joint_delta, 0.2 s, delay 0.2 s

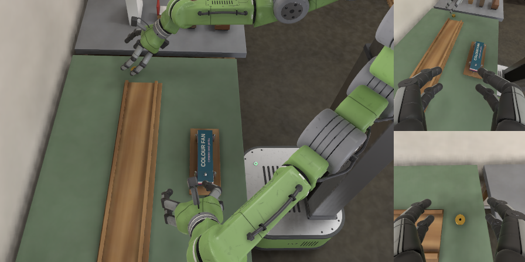R joints 1 -17 64 41 14 -51 103, 662 -203 80, 70 0 -72, -1 -100 0, 107, tips 18 -61 147, 18 61 147, -18 61 147, -18 -61 147. L joints 42 -4 76 23 105 -151 45, 468 340 181, 17 -69 -70, -97 -24 0, 67, tips 18 42 147, 18 -41 147, -18 -42 147, -18 42 146. Torso joints 768. Base. Camera 476 651 931, -3 -55 -84, -100 2 3

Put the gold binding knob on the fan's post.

R499521468482483533500474t500510500i500482500m500482500r500518500 L500499501500501499500501t500500500i500500500m500500500r500500500 B500500500
